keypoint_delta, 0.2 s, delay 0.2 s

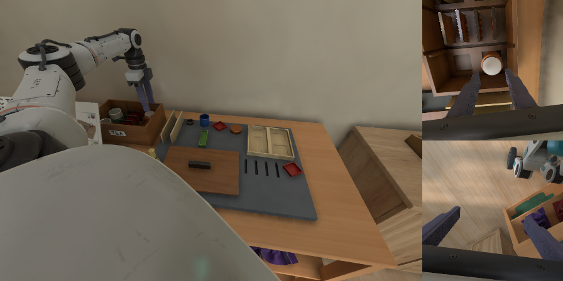R 366 230 -229, 0 100 0, -66 0 76, 128. L -277 408 655, 0 100 1, 9 -1 100, 51. Base. Head 49 44. Camera 532, 0 69 72, 100 0 0

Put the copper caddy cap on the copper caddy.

R500500500 L552484492477501515523500484 B500500500
